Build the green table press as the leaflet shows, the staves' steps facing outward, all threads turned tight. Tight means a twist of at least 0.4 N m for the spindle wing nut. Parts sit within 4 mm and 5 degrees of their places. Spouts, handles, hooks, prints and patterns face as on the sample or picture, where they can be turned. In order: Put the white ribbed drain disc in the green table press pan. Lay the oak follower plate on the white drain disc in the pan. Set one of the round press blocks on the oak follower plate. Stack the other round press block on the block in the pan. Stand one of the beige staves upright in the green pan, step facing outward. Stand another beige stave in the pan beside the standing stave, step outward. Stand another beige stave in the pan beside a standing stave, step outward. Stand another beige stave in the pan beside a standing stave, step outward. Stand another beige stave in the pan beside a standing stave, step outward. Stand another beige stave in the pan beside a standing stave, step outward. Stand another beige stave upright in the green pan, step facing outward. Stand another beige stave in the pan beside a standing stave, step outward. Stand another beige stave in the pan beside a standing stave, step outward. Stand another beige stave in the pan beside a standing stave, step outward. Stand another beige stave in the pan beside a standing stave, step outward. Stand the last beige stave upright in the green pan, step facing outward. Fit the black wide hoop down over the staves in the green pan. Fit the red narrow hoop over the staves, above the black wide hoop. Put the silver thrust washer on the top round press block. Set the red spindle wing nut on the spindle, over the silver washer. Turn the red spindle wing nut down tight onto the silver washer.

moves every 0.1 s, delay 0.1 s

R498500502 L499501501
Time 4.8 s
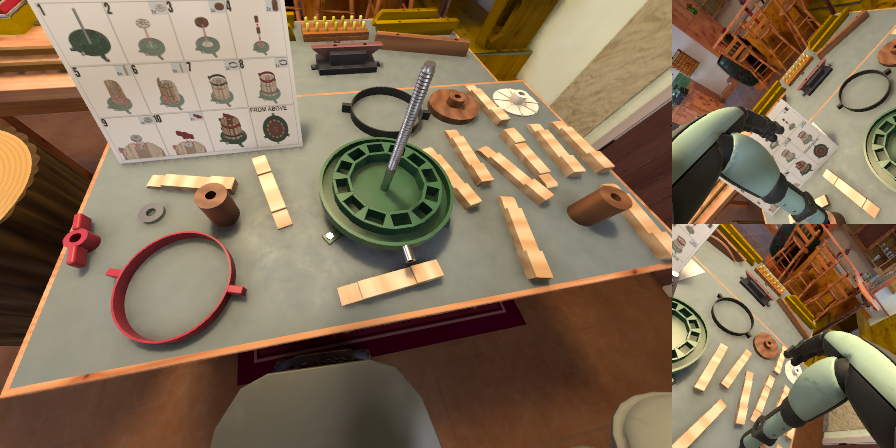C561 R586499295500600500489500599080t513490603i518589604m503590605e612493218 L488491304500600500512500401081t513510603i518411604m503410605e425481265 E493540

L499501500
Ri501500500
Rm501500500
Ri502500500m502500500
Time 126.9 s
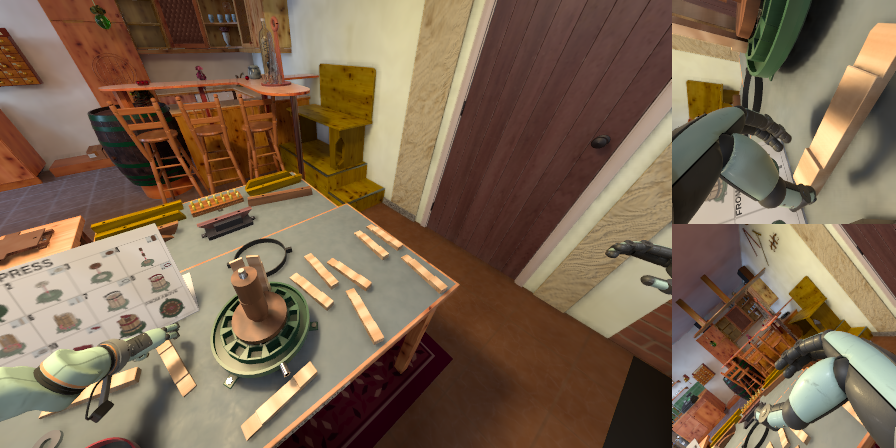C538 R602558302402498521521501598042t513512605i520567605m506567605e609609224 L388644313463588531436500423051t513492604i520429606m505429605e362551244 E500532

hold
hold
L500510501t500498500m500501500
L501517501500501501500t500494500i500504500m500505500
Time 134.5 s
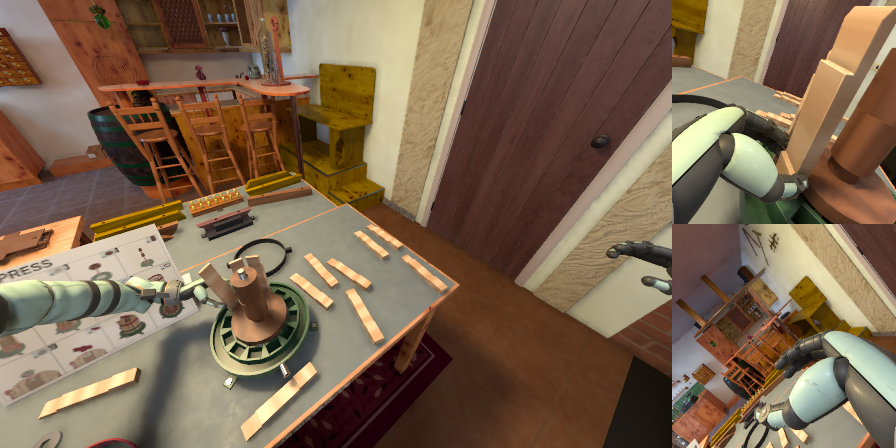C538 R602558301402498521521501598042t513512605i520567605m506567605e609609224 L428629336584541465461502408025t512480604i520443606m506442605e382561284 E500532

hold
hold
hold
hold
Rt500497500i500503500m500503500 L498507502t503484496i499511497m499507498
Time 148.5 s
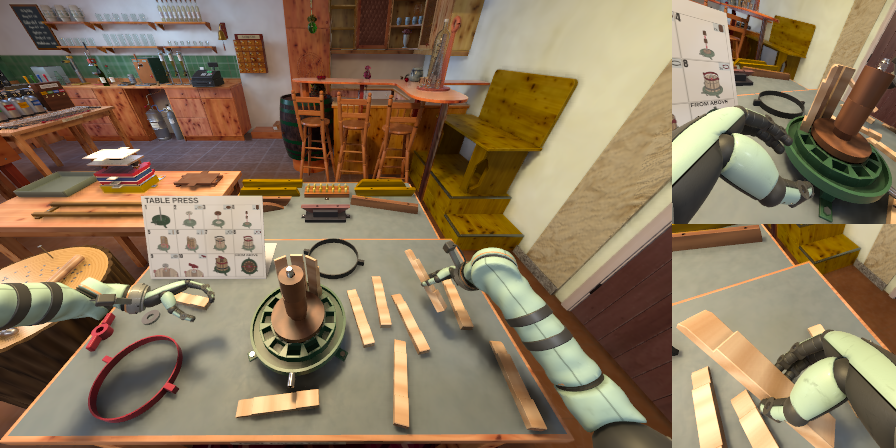C538 R562626348433572517563544564024t512519604i521556606m505557605e603609263 L418621325581548465461498408042t513488604i520433605m506433605e376549276 E500532

R473493500508489513500
R473494500508488513500t504522493i497488496
R474495500508489513500
R475495500508489513500
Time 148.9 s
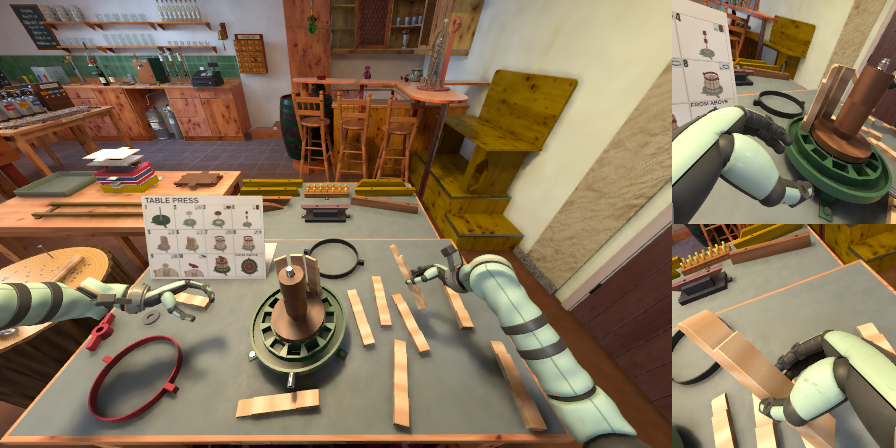C538 R549621347417555512542545579024t513520604i520557606m505557605e599613261 L419621325581548465461498408042t513488604i520433605m506433605e376549276 E500532

R475495500508489513500
R476497500507489513500e488511489
R476498500507489513500
R476498500508489513500t501522493
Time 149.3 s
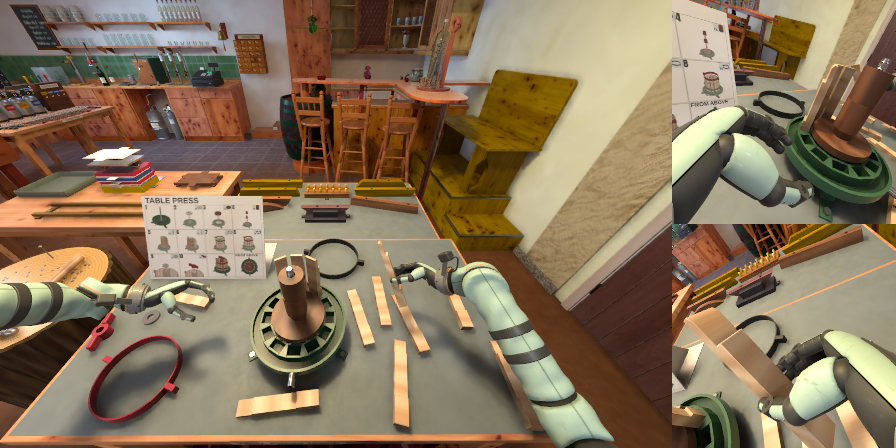C538 R537618346407537502519541589024t514520604i519557606m505557605e594617259 L419621325581548465461498408042t513488604i520433605m506433605e376549276 E500532

R476499500508489513500
R477499500508489513500
R477500501508489513500
R477501501508489513500
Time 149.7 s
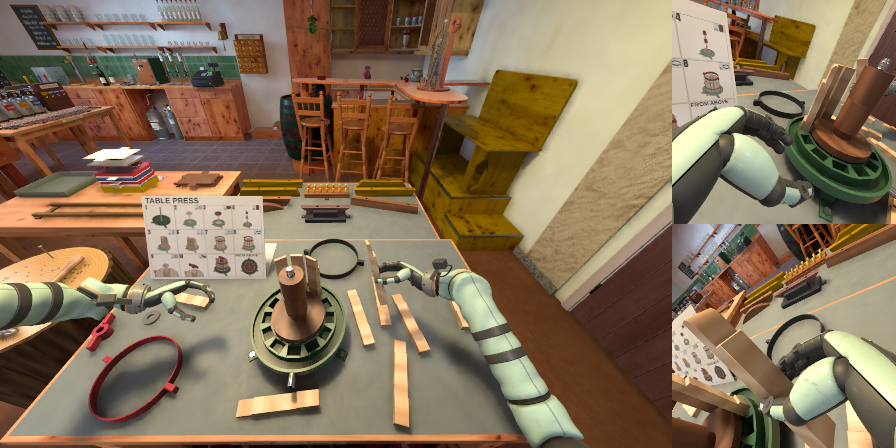C538 R526616345402518489495531595024t513520604i519557606m505557605e586620260 L419621325581548465461498408042t513488604i520433605m506433605e376549276 E500532

R478501501508489513500e479508500
R478501502508489512500e478506502
R478502503508489512500e479504504
R478502502508489513500e484501506
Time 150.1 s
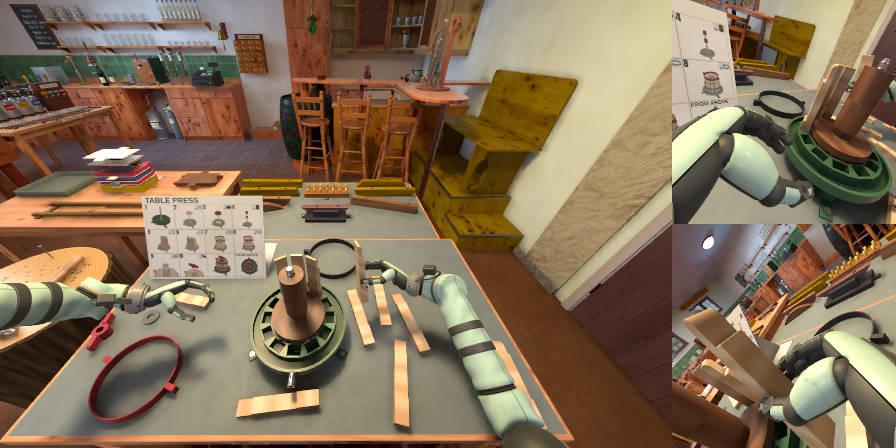C538 R515615344404501474474516595024t513520604i519557605m505557605e576622264 L419621325581548465461498408042t513488604i520433605m506433605e376549276 E500532

R479503502507489513500e490497509
R480503503507489512500t501522493e492495511
R480505502506491510500e488497509
R481507501505493508500e485500504
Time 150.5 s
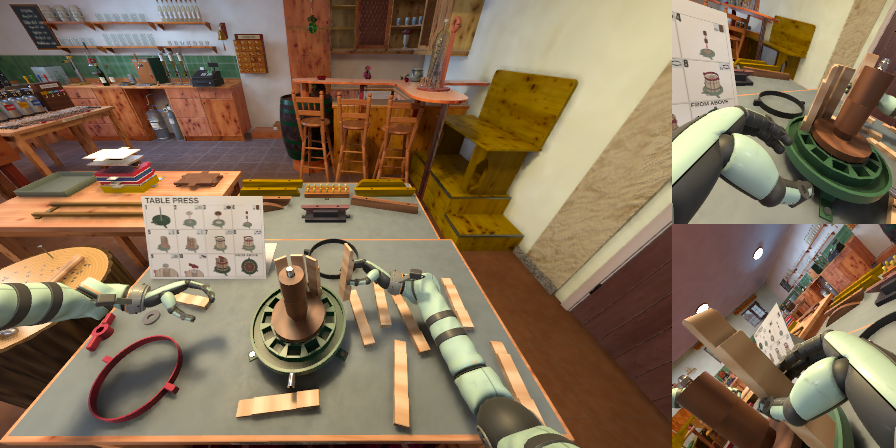C538 R506615343410487457457498590024t513520604i519557605m505557605e569619272 L419621325581548465461498408042t513488604i520433605m506433605e376549276 E500532

R483507499504495505500e487502499
R487508498502497503500e492504494
R491507499
R495506499
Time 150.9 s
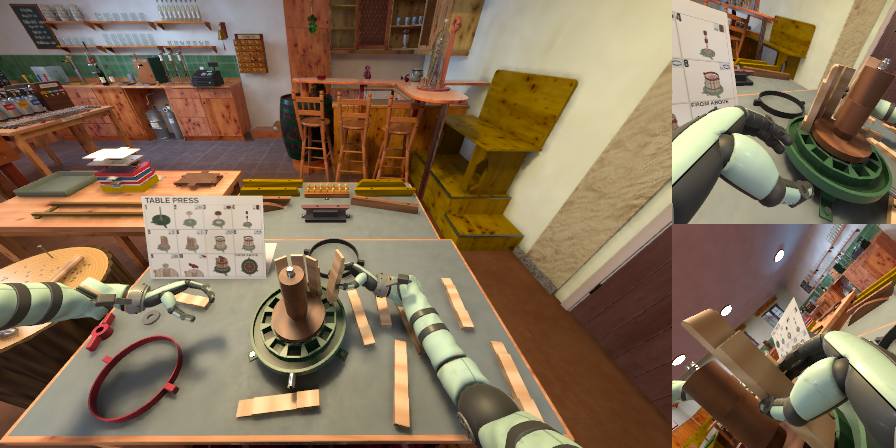C538 R499617342415483451452491587024t513520604i519557605m505557605e562617276 L419621325581547465461498408042t513488604i520433605m506433605e376549275 E500532

R499505501500500500500
hold
hold
R499504502t501521494
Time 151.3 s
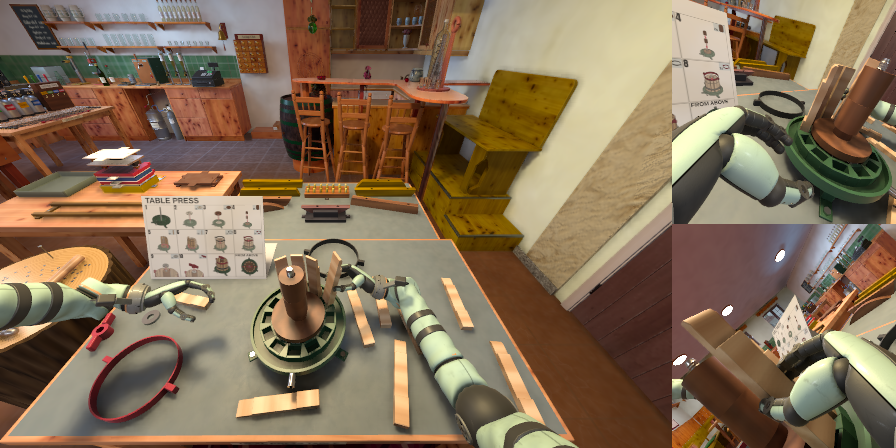C538 R498617341415483451452490587024t513520604i519557605m505557605e561618276 L419621325581547465461498408042t513488604i520433605m506433605e376549276 E500532

R498505502500500501500
R498505502501501502500
R498505502501501502500
R498506503
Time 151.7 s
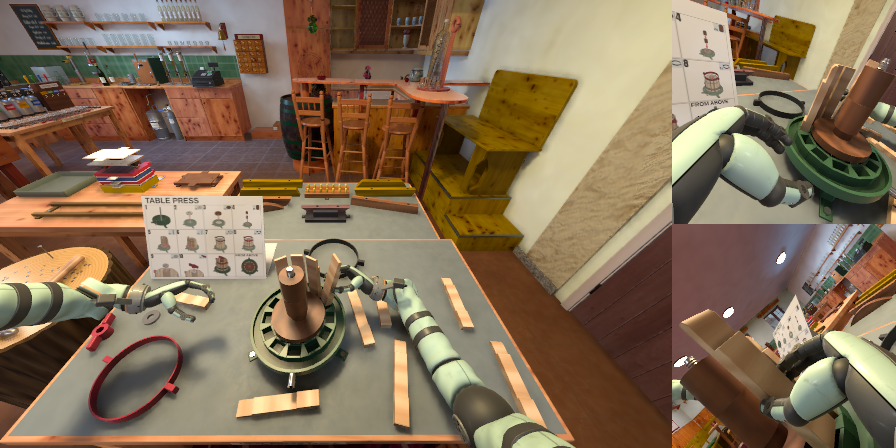C538 R496618341415482451452489587024t512519604i519557605m505557605e560618276 L419621325581547465461498408042t513488604i520433605m506433605e376549276 E500532

R501508503
R505507501
R507505499
R503505500500499496500
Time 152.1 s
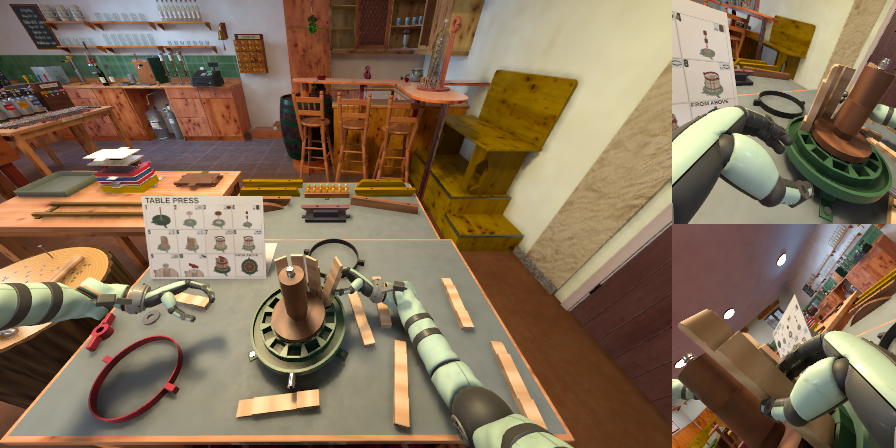C538 R497620340415482451453488587024t512519604i519556605m505557605e559618275 L419621325581547465461498408042t513488604i520433605m506433605e376549276 E500532

R496506503500499491500
R490508504500500487500
R488509504500500486500
R493508505500500491500
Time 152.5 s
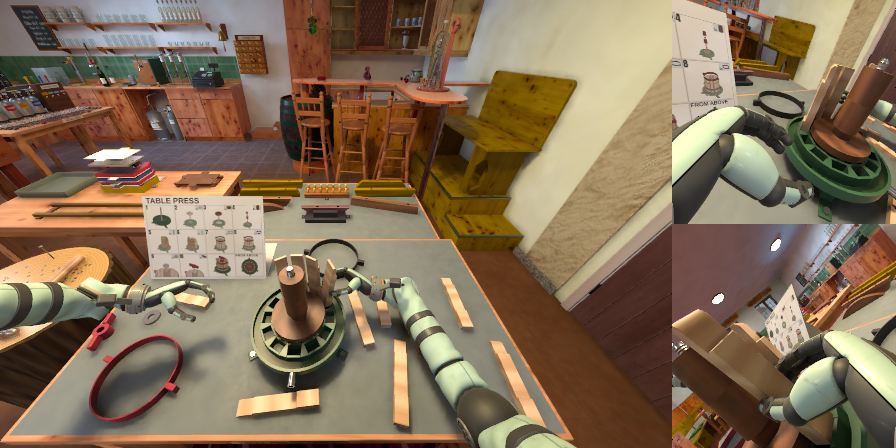C537 R494621340413494451451495587025t514519605i519556605m505557605e561618276 L419621325581548465461498408042t513488604i520433605m506433605e376549276 E500532

R498508505t499523493i500489497
hold
R501507503
hold
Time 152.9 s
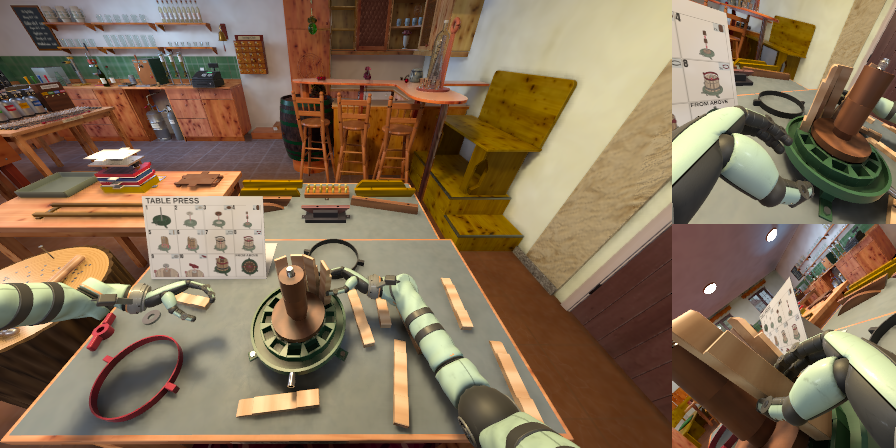C537 R493621341413498451451497587025t515519605i521555605m505557605e562618276 L419621325581548465461498408042t513488604i520433605m506433605e376549276 E500532

R500503503
R500499503499499499500t497523493i498490497e511505492
R500496503e514504493
R501494502e513504492
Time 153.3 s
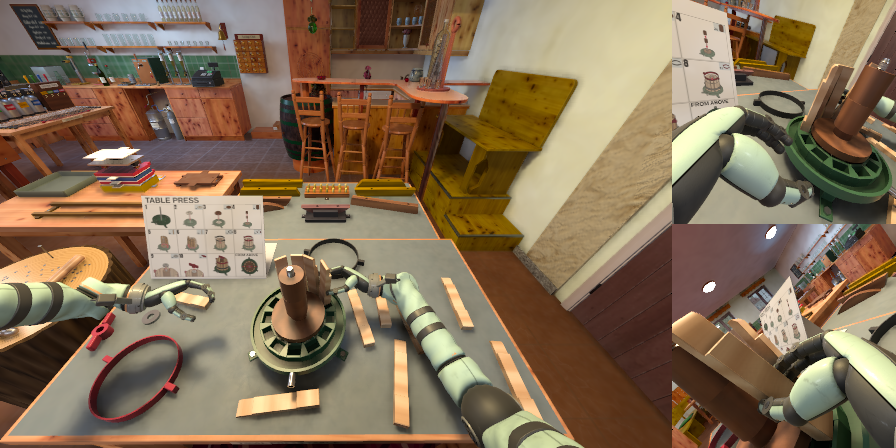C538 R493620340413499450450498587025t513519605i521555605m505557605e563617276 L419621325581547464461498408042t513488604i520433605m506433605e376549276 E500532

Re509504491
hold
hold
hold
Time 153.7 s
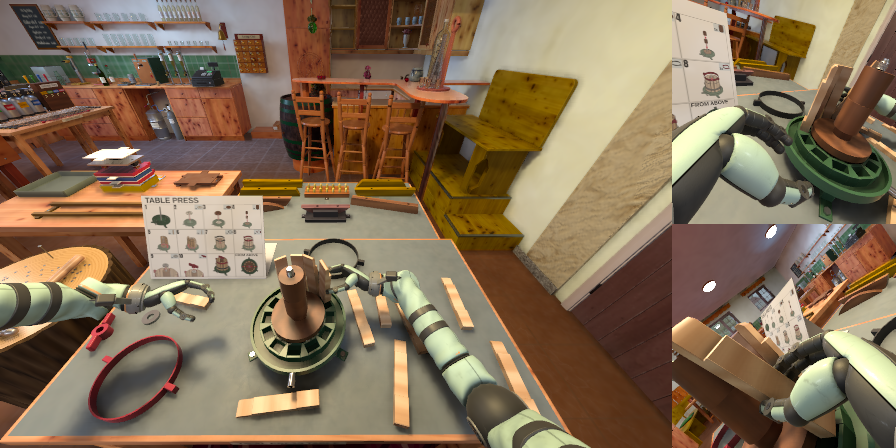C538 R493618340413499450450498587025t512519604i521555605m505558605e565617276 L419621325581548465461498408042t513488604i520433605m506433605e376549276 E500532

hold
hold
R503502503498500502500
R505502504495501505500
R508502505491501507500t502522493i498490497
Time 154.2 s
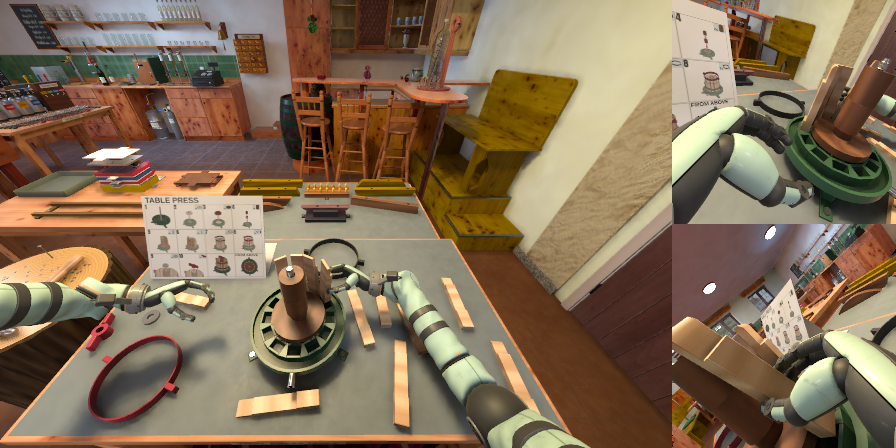C538 R494618340413496450450499587025t511519604i521555605m505558605e565617276 L419621325581547465461498408042t513488604i520433605m506433605e376549276 E500532

R510503506489500509500
R508503506491500508500
R506502504493501505500
R504502503496501503500
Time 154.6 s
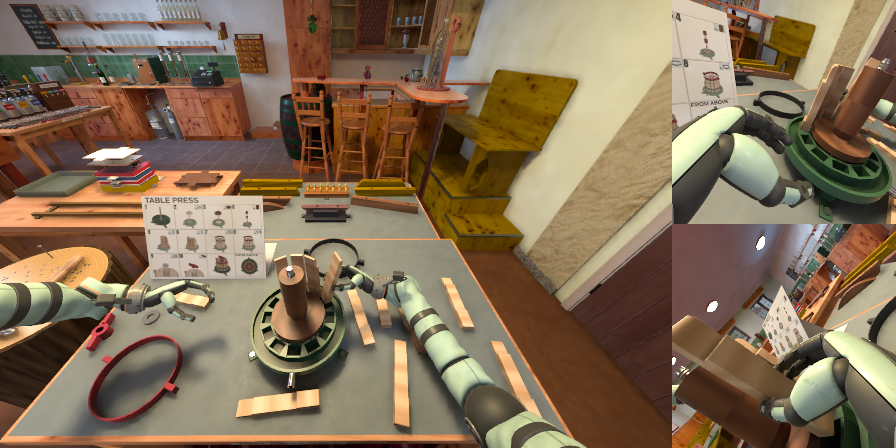C538 R497617341414479453451505587025t511519604i520556605m505558605e565618276 L419621325581547465461498408042t513488604i520433605m506433605e376549275 E500532

R502503503499500501500
hold
hold
R499504502500500499500
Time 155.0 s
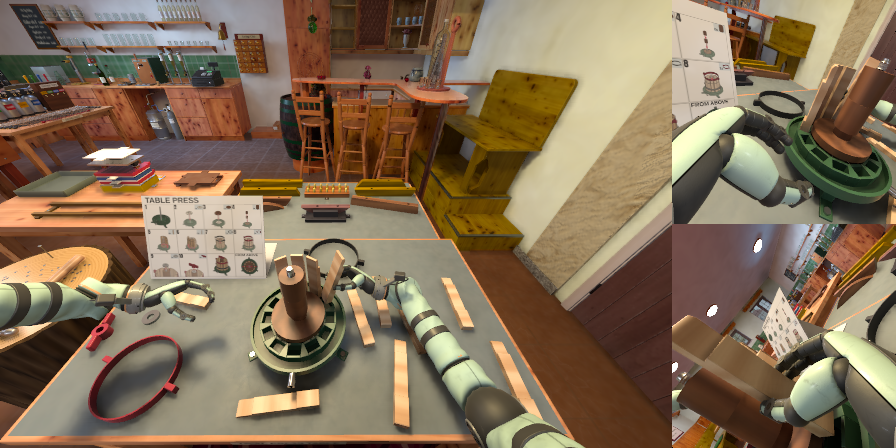C538 R498617342415477454451506587025t511519604i520556605m505558605e565618275 L419621325581547465461498408042t513488604i520433605m506433605e376549276 E500532

R498505501500500498500t503522493m500488496
R497506500500499497500
R498506501500499497500
R499507502
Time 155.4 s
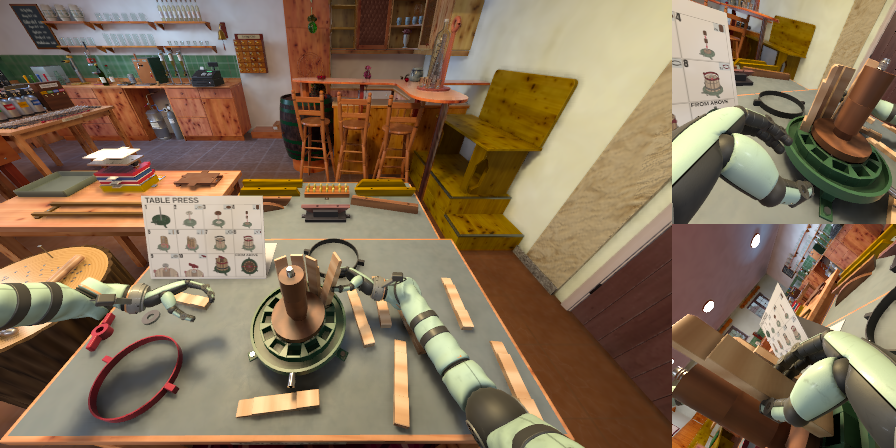C538 R496618341414480453451508587025t512519604i520556605m505558605e565618275 L419621325581547465461498408042t513488604i520433605m506433605e376549276 E500532

R501508502
R505507500
R507505499500500499500
R503504500500500495500
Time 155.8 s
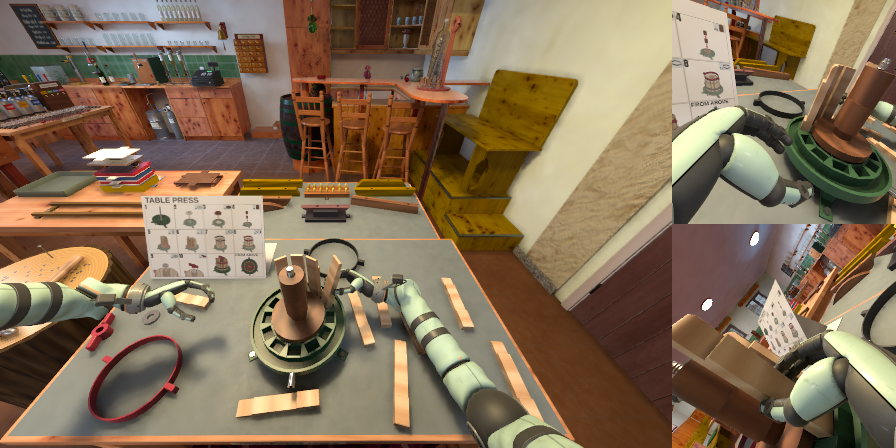C538 R497620340414480453451508587025t512519604i520556605m505558605e565618274 L419621325581547465461498408042t513488604i520433605m506433605e376549275 E500532

R496505502500500491500t504522494
R490507504500499488500
R489507504500499487500
R494505504500500492500
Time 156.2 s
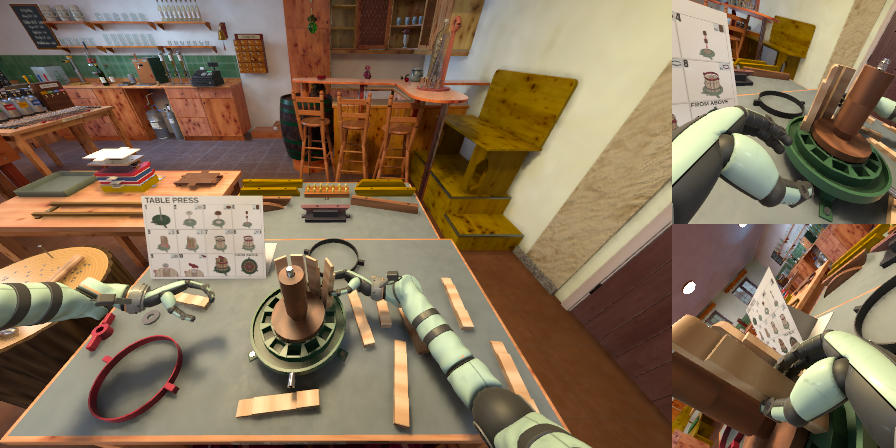C538 R494622340412493452452516586025t512519604i520556605m506558606e568618275 L419621325581547465461498408042t513488604i520433605m506433605e376549276 E500532

R499503503
R501502502500500499500
hold
hold
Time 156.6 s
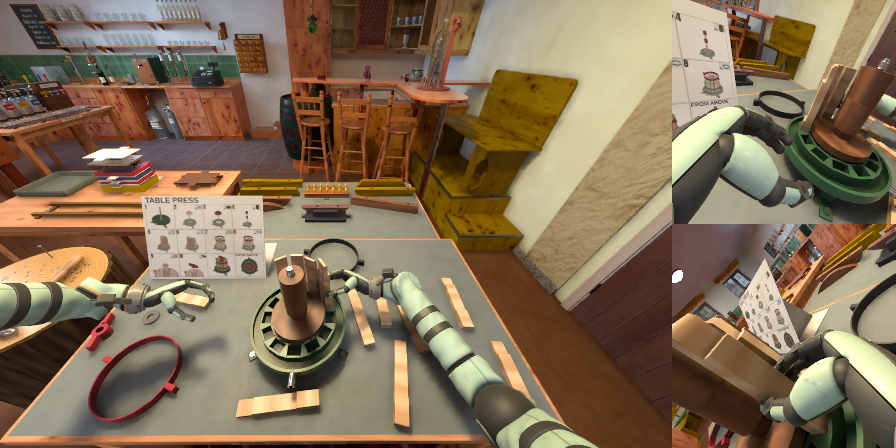C538 R493623340412498452453518586025t513519605i520556605m506558606e569617276 L419621325581547465461498408042t513488604i520433605m506433605e376549275 E500532

R500509503t503518496i499492498m500491497
R500514503t501506499i499497499m500497499
R501510502t500499500i500501500m500501500
Rt500499500
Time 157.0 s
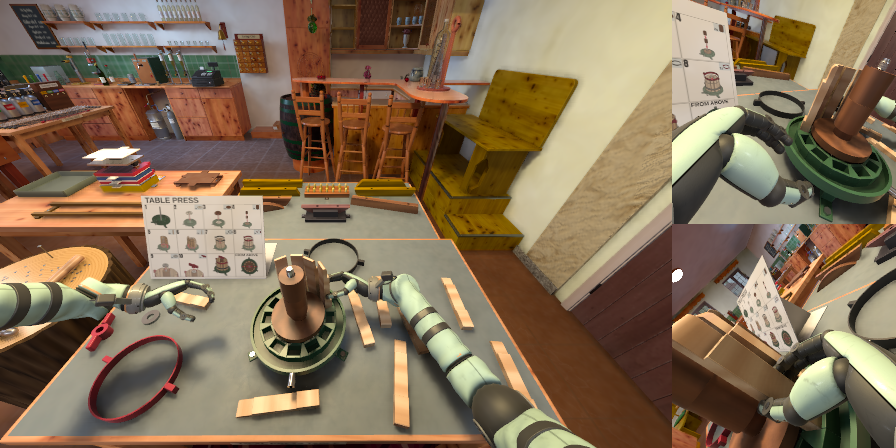C538 R493626340412498452453518586026t513518605i520556605m506558606e568617276 L419621325581547465461498408042t513488604i520433605m506433605e376549275 E500532

R505502505t500499500i500502500m500502500
R509501507t500498500i500502500m500502500
R513502509500502499500t500495500i500507500m500506500
R518503511499504497500t500491500i500511500m500510500
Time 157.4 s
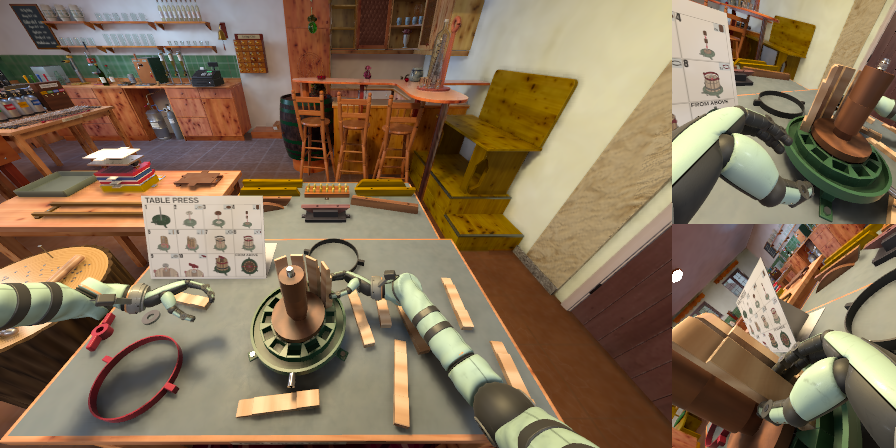C538 R495625341412498453453518587031t512516605i520558605m506561606e568617276 L419621325581547465461498408042t513488604i520433605m506433605e376549276 E500532

R522505510499507495500i500512500m500510500
R522506509499510493500i500508500
R521508507499512491500
R521511505498514490500
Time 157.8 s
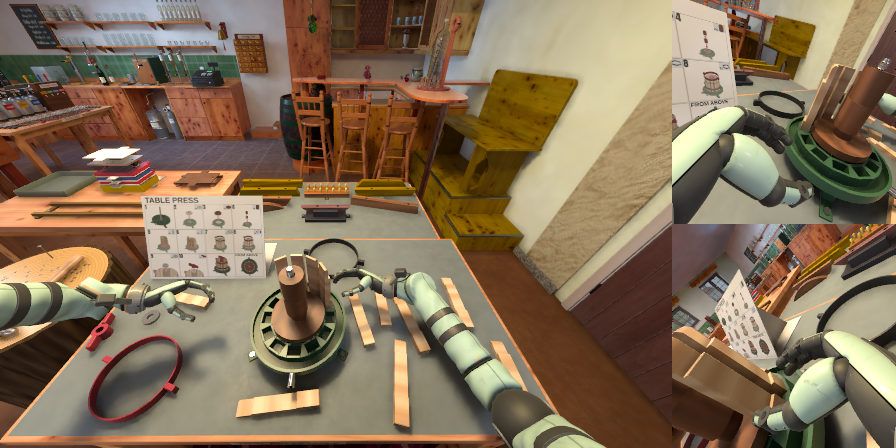C538 R504627345407506464466523591050t512508605i520570605m506571606e575617274 L419621325581547465461498408042t513488604i520433605m506433605e376549275 E500532

R520512504497515489500
R518511503497514488500
R518510503497514489500
R518509503497514489500
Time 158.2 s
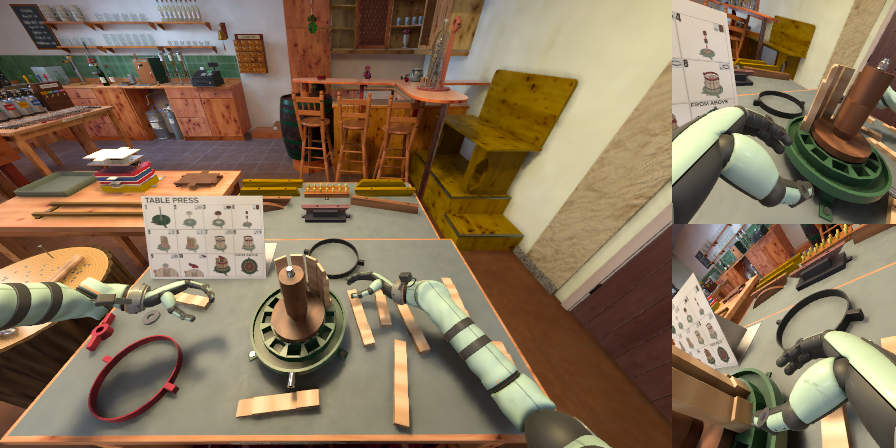C538 R512631347404522485492530595051t512507605i520571605m506571606e585617268 L419621325581547465461498408042t513488604i520433605m506433605e376549276 E500532

R518509502497514488500
R518508502497514488500
R517508502496514488500
R517507503495514488500
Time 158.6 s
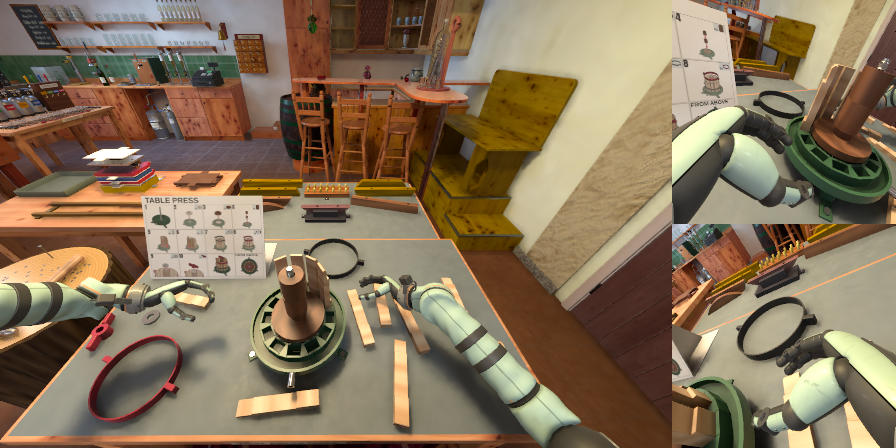C538 R520634347408539504518534592051t512507605i520571605m506572606e591617263 L419621325581547465461498408042t513488604i520433605m506433605e376549276 E500532

R518507503495514488500
R518506502495514488500
R518505502494514488500
R519504501494514488500
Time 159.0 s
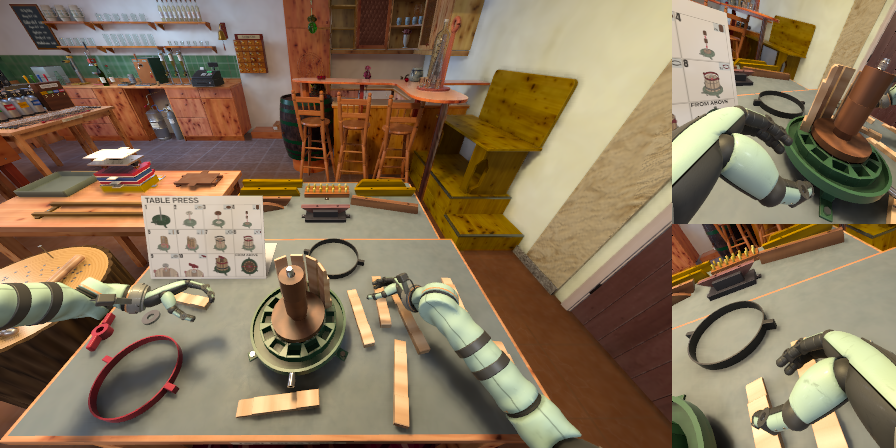C538 R528637348419556519544535583051t512507605i520571605m506572606e589619259 L419621325581547465461498408042t513488604i520433605m506433605e376549276 E500532

R519503501493513488500
R520503501493513487500
R521503501492513487500
R522502502491512488500
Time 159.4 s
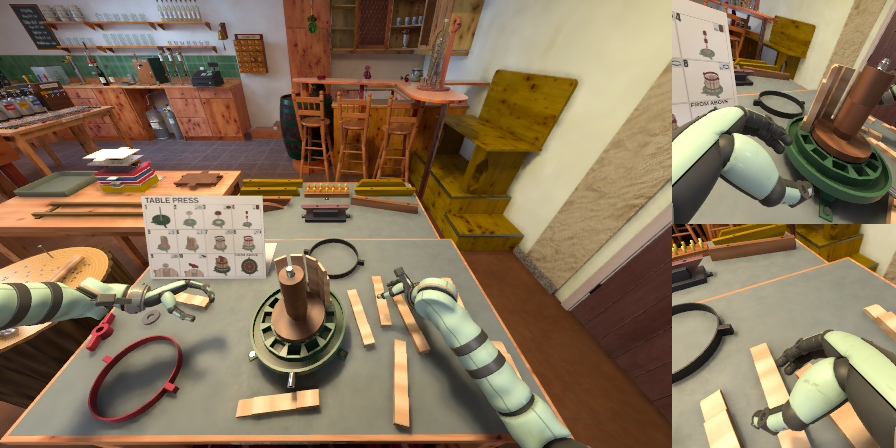C538 R537637348436572528566532568051t512507605i520571605m506572606e586621260 L419621325581547465461498408042t513488604i520433605m506433605e376549276 E500532

R524501502491512488500
R526502502491512488500
R527501502490511489500
R529501502489511489500
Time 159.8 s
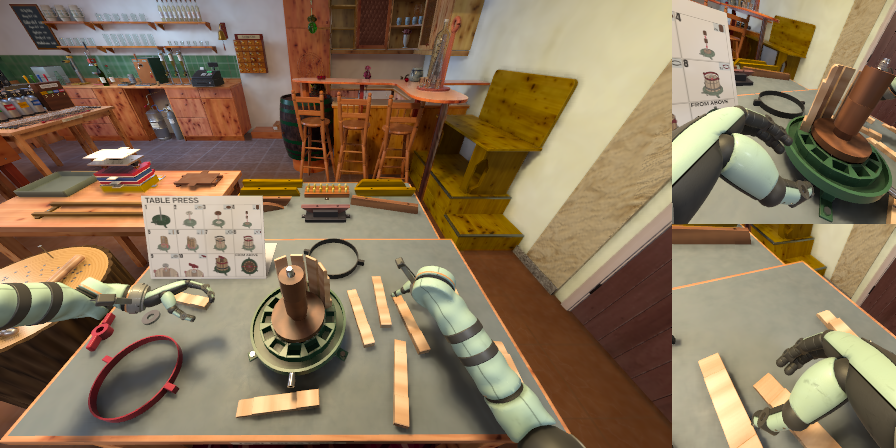C538 R549637348455585528582527550051t512507605i520571605m506572606e581621264 L419621325581547465461498408042t513488604i520433605m506433605e376549276 E500532

R531502502488511489500
R532503503487511490500
R533505503487511490500
R534507503487510490500e492498508
